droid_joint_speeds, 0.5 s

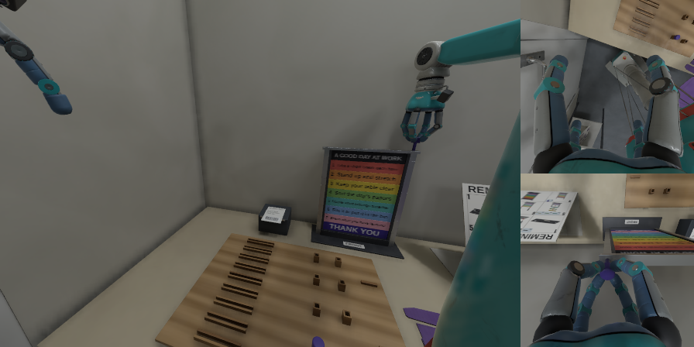R joints -42 95 41 58 97 -96 -22, 190 -795 393, -1 2 -100, 95 -31 -1, 15, tips 0 -14 123, 15 0 123, 0 14 124, -14 0 123. L joints 101 27 -66 86 -78 99 -9, 418 6 465, 0 0 -100, 0 -100 0, 126, tips 0 73 123, 73 0 123, 0 -73 123, -73 0 123. Torso joints 593. Base. Head -46 17. Camera 141 -67 452, 66 -68 -30, -72 -70 0

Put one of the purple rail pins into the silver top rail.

[0.06, -0.04, -0.15, 0.05, 0.02, 0.11, 0.02, 1.00, 0.000, 0.000, 0.000, 0.000, 0.000, 0.000, 0.000, 0.000, 0.000, 0.000, 0.000, 0.000, 0.00, 0.00, 0.00, 0.00, 0.00, 0.00, 0.00, 0.00, 0.000, 0.000, 0.000, 0.000, 0.000, 0.000, 0.000, 0.000, 0.000, 0.000, 0.000, 0.000, 0.000, 0.000, 0.000, 0.000, 0.00, 0.00]
